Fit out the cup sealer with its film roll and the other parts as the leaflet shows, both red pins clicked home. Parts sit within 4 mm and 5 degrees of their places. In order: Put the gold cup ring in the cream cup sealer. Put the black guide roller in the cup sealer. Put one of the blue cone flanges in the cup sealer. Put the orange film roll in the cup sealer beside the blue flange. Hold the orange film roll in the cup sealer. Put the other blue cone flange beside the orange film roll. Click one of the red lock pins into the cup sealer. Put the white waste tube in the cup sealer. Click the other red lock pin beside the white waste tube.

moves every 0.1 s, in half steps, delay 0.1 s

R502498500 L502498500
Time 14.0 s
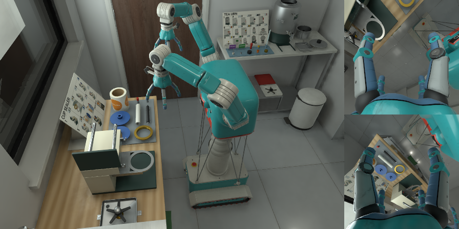C545 R487679554500600500513500401126t500427623i572500623m500572623r428500623e520655611 L483689469500600501486499599126t500573623i573500623m500427623r427500623e543660438

R502494500e491502502 L502494500
R504486501e474504507 L502486500e489502486
R504474501e464500509 L502474500e482498478
R502466500e462490505 L502466500e481488480
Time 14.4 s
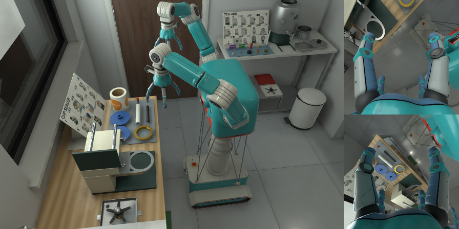C545 R487677554500600500513500401126t500427623i572500623m500572623r428500623e517655612 L483687470500600501487499599126t500573623i573500623m500427623r427500623e542660437

R502456500e467484502 L504456501e484478487
R502446500e476476495 L504446501e483476491
R502446500e489466494 L502446500e483474493
R502450498e499460496 L500450500e487470495
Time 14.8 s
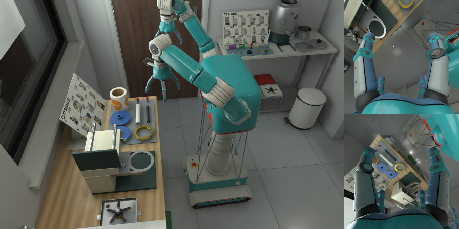C545 R487667554500600500513500401126t500427623i572500623m500572623r428500623e510651612 L483677470499600501486499599126t500573623i573500623m500427623r427500623e538656434

R502454500e502458498 L502454500e491468496
R502456500e504458501 L502456500e493468495
R502456500e504458501 L502456500e493468495
R502456500e502458500 L502456500e493468497
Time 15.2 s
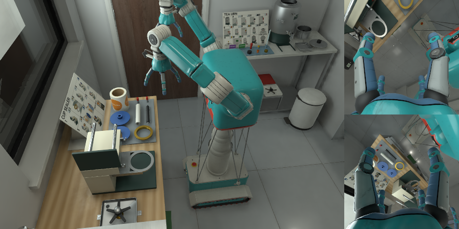C545 R487657554500600500513500401126t500427623i572500623m500572623r428500623e511642612 L483667469500600501486499599126t500573623i573500623m500427623r427500623e536649433

R500454500e502458498 L502456500e493468497
R500454500e502458498 L502454502e492466498
R502454500e502458500 L500454500e494464499
R502456500e502458500 L500456500e496462499
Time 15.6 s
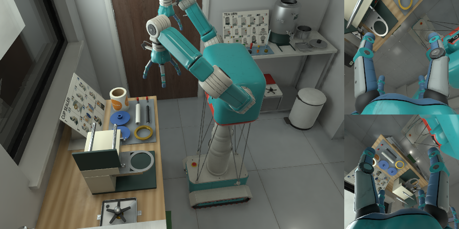C545 R487648554500600500513500401126t500427623i572500623m500572623r428500623e511633611 L483658469500600501486499599126t500573623i573500623m500427623r427500623e534641433

R502456500e502458500 L502456500e500460500
R502456500e502458500 L502454500e502458500
R502456500e502458500 L502456500e500458500
R502454500e502458498 L502454500e500458500
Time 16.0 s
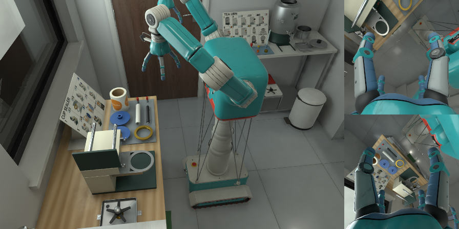C545 R487638554500600500513500401126t500427623i572500623m500572623r428500623e512623611 L483648469500600501486499599126t500573623i573500623m500427623r427500623e534633433

R500456500e500460500 L502456500e500460500
R500458500e500460500 L500456500e500460500
R502462500e499460504 L500462500e498462498
R502468500e498460508 L502470500e502464492
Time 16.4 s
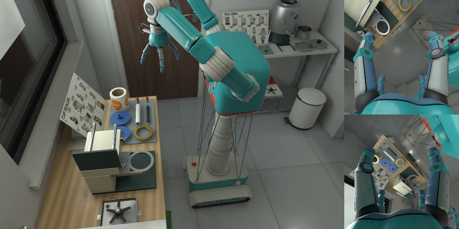C545 R487629554500600500513500401126t500427623i572500623m500572623r428500623e512614611 L483640469500600501486499599126t500573623i573500623m500427623r427500623e534623433

R502480500e499474506 L502480500e501476494
hold
hold
hold
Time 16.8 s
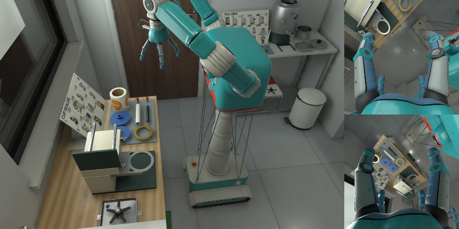C545 R487627554500600500513500401126t500427623i572500623m500572623r428500623e512609612 L483637469500600501486499599126t500573623i573500623m500427623r427500623e534618432

hold
hold
B499500501
B496500508
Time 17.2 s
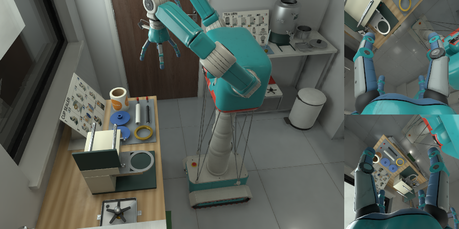C545 R487626554500600500513500401126t500427623i572500623m500572623r428500623e512609612 L483637469500600501486499599126t500573623i573500623m500427623r427500623e534618433

B491500521
R506496499 L508496500 B485500535
B479500548
B475502559
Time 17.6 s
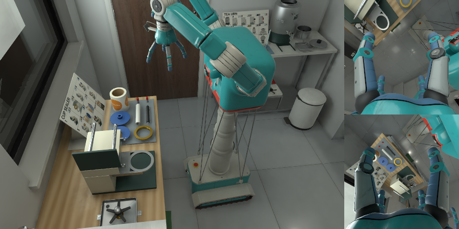C545 R490626550500600500519500402126t500427623i572500623m500572623r428500623e512609610 L492637465500600501480499598126t500573623i573500623m500427623r427500623e543618432

B471503570
R498498499 L498498499 B468503585
B466503596
R505496498 L507496499 B466505600
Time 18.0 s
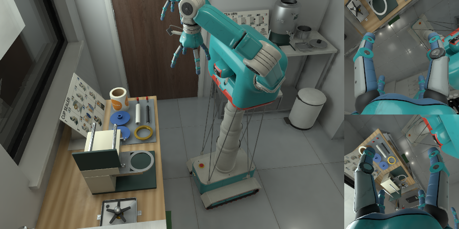C545 R502626541500600500534500406126t500427623i572500623m500572623r428500623e514609604 L517637458500600501465499594126t500573623i573500623m500427623r427500623e570618433

B468507598
L499498502 B470508596
B474509591
B479511581
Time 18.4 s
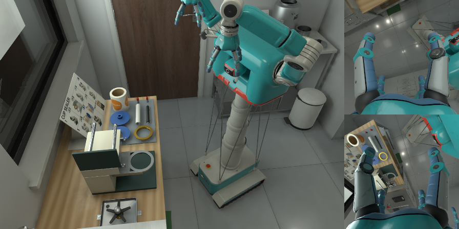C545 R517626532500600500552500415126t500427623i572500623m500572623r428500623e516609596 L548637453499600501447499585126t500573623i573500623m500427623r427500623e605618439

B485512567
L494498501 B492513554
B498514538
R497500497 B504514524
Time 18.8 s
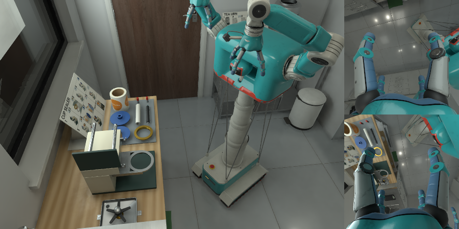C545 R525626525500600500563500422126t500427623i572500623m500572623r428500623e516609588 L566636451499600500436499577126t500573623i573500623m500427623r427500623e627618445

B511515521
R497498503 L499498501 B518516523
B524516522
B529517529
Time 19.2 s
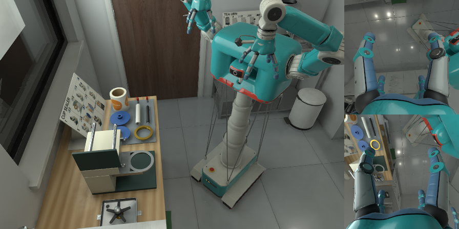C545 R525626513500600500572500430126t500427623i572500623m500572623r428500623e510609575 L574636444499600500428499569126t500573623i573500623m500427623r427500623e636618446

R499498498 B533517539
B537518547
B541520552
B543521557
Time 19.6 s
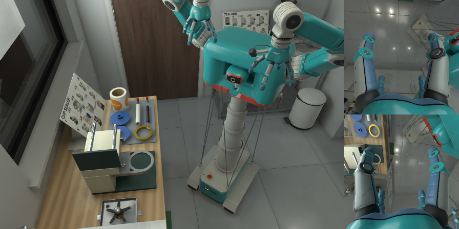C545 R523626489500600500583500444126t500427623i572500623m500572623r428500623e498609550 L583636430499600500417499556126t500573623i573500623m500427623r427500623e643618443

B544522559
R503498501 L503498501 B543524557
B541526553
B538527546
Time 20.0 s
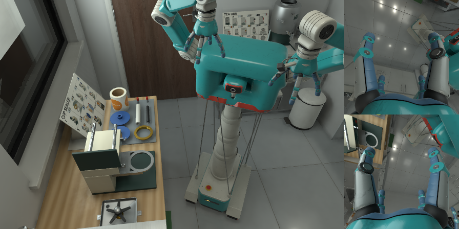C545 R526626458500600500593500464126t500427623i572500623m500572623r428500623e488609512 L599637415499600500406499535126t500573623i573500623m500427623r427500623e654618442

L501496502 B535529540
B530531531
B524532522
B518533511
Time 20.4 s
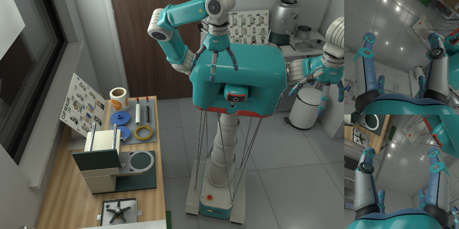C545 R533626435500600500598500481126t500427623i572500623m500572623r428500623e486609480 L612637405499600500402499518126t500573623i573500623m500427623r427500623e662618442

B511535499
L499496506 B503536488
hold
R497494510
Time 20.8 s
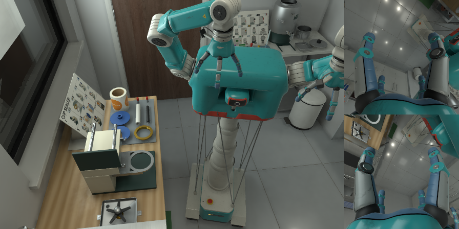C545 R533626429500600500599500483126t500427623i572500623m500572623r428500623e486609469 L613637400499600500401499517126t500573623i573500623m500427623r427500623e664618440

hold
hold
hold
R498498502
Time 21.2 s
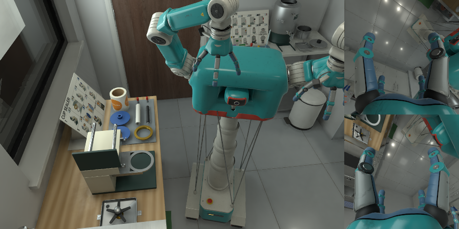C545 R533626430500600500598500482126t500427623i572500623m500572623r428500623e485609471 L612637400499600500401499517126t500573623i573500623m500427623r427500623e663618438

hold
hold
hold
B500500500
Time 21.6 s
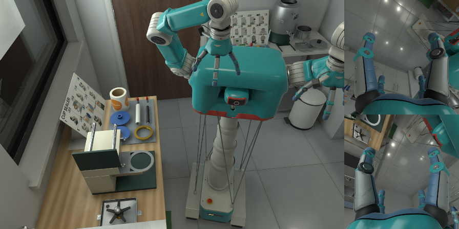C545 R533626430500600500598500482126t500427623i572500623m500572623r428500623e485609471 L612637400499600500401499517126t500573623i573500623m500427623r427500623e663618438

B501500495
B500500490
B502500480
B506500464
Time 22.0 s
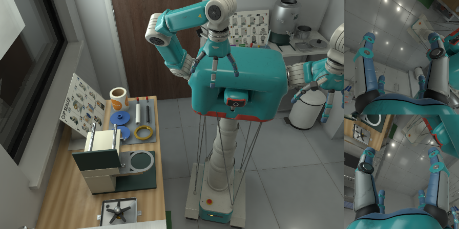C545 R531627428500600500598500481126t500427623i572500623m500572623r428500623e484609471 L610637398499600500402499519126t500573623i573500623m500427623r427500623e661618435

L496498503 B508499450
R493500497 B511498440
B514497433
B516495428
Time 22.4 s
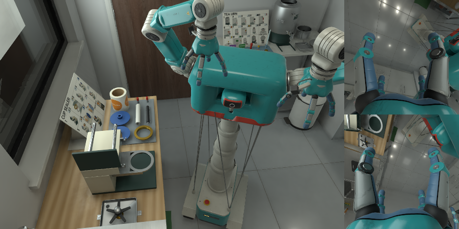C545 R521626431500600500595500467126t500427623i572500623m500572623r428500623e481609478 L594637390499600500405499532126t500573623i573500623m500427623r427500623e652618422

L500496500 B518492427
B519490430
B520488433
B521486438
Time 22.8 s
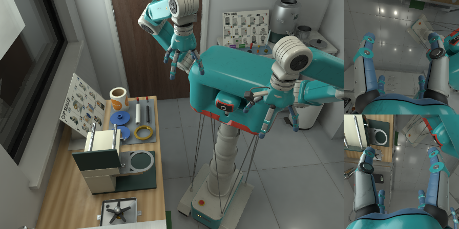C545 R503626438500600500583500445126t500427623i572500623m500572623r428500623e476609493 L564637379499600500416499555126t500573623i573500623m500427623r427500623e629618397

B521483442
B520481445
B519479448
B518477451
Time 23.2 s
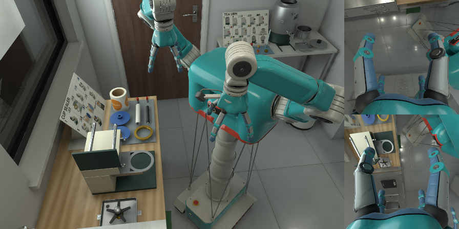C545 R488626446500600500568500427126t500427623i572500623m500572623r428500623e475609506 L533636375499600500431499573126t500573623i573500623m500427623r427500623e600618377

B517475457
B514473465
B512471473
L503498502 B510469482
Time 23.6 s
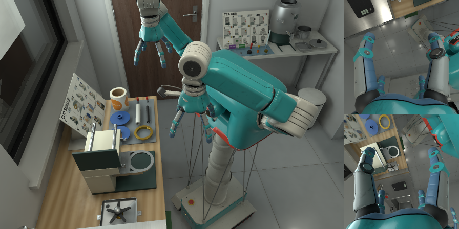C545 R477626455500600500554500416126t500427623i572500623m500572623r428500623e475609517 L509637377500600501446499584126t500573623i573500623m500427623r427500623e573618366

L504498501 B507468491
B504467502
B501466511
hold
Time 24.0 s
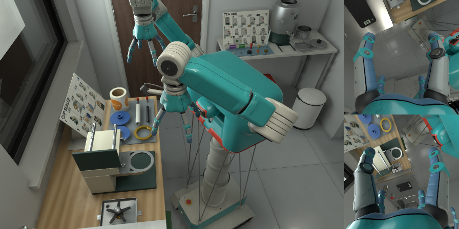C545 R472627457500600500548500412126t500427623i572500623m500572623r428500623e475609521 L499637377500600501451499587126t500573623i573500623m500427623r427500623e561618362

hold
hold
hold
hold
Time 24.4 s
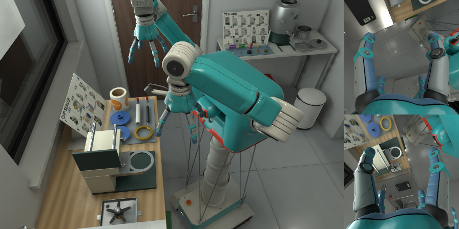C545 R473626456500600500550500414126t500427623i572500623m500572623r428500623e474609519 L502636377499600501449499586126t500573623i573500623m500427623r427500623e563618362

hold
hold
hold
B500500500 E495502
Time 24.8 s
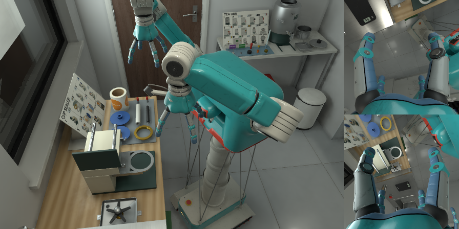C545 R473626456500600500550500414126t500427623i572500623m500572623r428500623e474609519 L502637376499600501449499586126t500573623i573500623m500427623r427500623e563618362

E474511
E442524
R502498504 L499498502 E409537
R508496511 L504494509 E385547
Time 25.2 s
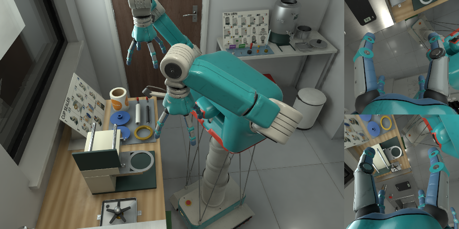C545 R472627455500600500551500414126t500427623i572500623m500572623r428500623e473609518 L501637375500600501449499586126t500573623i573500623m500427623r427500623e563618362

R506496507 E378550
R501498498 L502498499 E390545
E418533
hold
